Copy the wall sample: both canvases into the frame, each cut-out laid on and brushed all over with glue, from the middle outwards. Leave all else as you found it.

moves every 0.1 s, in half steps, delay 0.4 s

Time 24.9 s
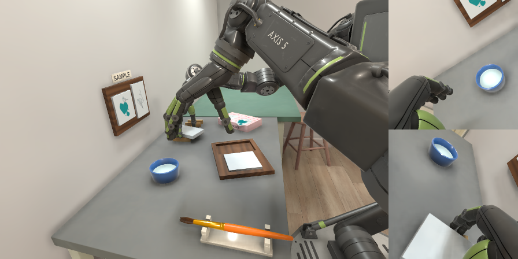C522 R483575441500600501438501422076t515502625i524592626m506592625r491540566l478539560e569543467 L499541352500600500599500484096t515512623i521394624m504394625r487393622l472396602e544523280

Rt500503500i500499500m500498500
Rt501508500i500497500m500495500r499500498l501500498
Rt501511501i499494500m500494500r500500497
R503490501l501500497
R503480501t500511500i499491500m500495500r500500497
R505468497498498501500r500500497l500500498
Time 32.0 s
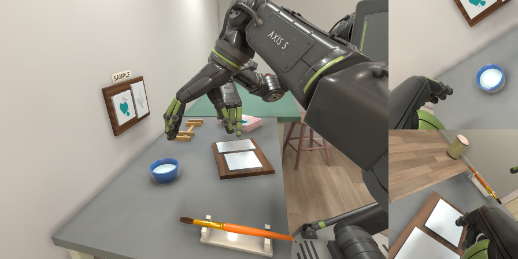C522 R524563406500600500504500400071t515488623i516605624m505544579r490540566l479539560e574551466 L499541352500600500599500484096t515512623i521394624m504394625r487393622l472396602e544523280

R509500518519506507500t500513500i500488500
R512500525527506508500t500512500i500488500
R516500535537508509500t500513500i500488500e496466529
R518502538543512510500t500513500i500488500e492452539
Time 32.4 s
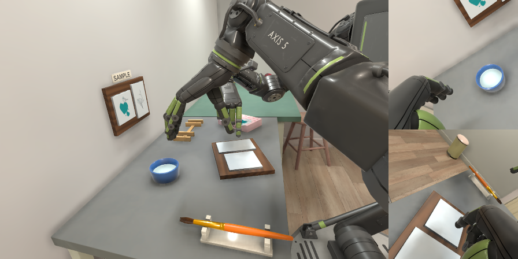C522 R524563406500600501503501400063t515493624i515598625m506544574r490540566l479539560e574550466 L499541352500600500599500484096t515512623i521394624m504394625r487393622l472396602e544523280

R519502543547512512500t500511500i500488500e492450534
R519504543547512512500t500509500i500488500e490460521
R519504543547512512500t500508500i500488500e488458518
R519506543547512512500t500509500i500495500e486460512
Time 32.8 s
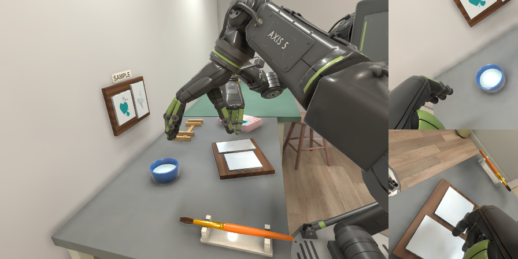C522 R526563412495598521498521402039t515510624i515582625m506544574r490540566l479539560e573546470 L499541352500600500599500484096t515512623i521394624m504394625r487393622l472396602e544523280

R519504543547512512500t500503500e485456510
R518506541546512510500t500504499i500494499m500500499r500500499l500500499e484464501
R516506538540510509500t500504500i500497500m500499500r499500500l500499500e486468500
R514504532532508508500t500503499i500497499e487470499
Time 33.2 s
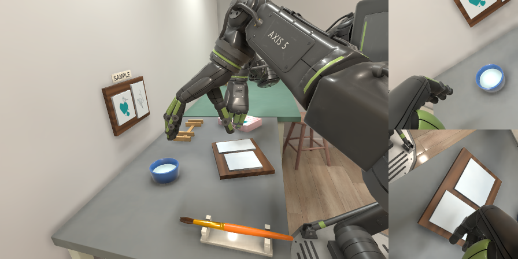C522 R530564423491584554486552416019t515522624i515568626m506544574r490540566l479539560e571537476 L499541352500600500599500484096t515512623i521394624m504394625r487393622l472396602e544523280

R510502522522506504500t500502500i500501500m500500501r500500501l500500501e491482497
R506500513514504503500
R504500507
R504498502503500501500
